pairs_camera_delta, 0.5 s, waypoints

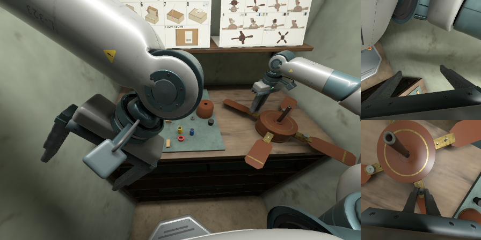R 404 -57 715, 0 68 73, -95 23 -21, 23. L -189 103 268, -70 57 43, -71 -58 -39, 128. Base. Camera 556, 0 -68 -73

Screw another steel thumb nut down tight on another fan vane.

R: position x=+0 y=+1 z=+0 rotation rx=+0.0 ry=+23.9 rz=+25.4 grip=-23 | L: position x=+0 y=+0 z=+0 | base forward=+0 left=+0 turn_left=+0.0
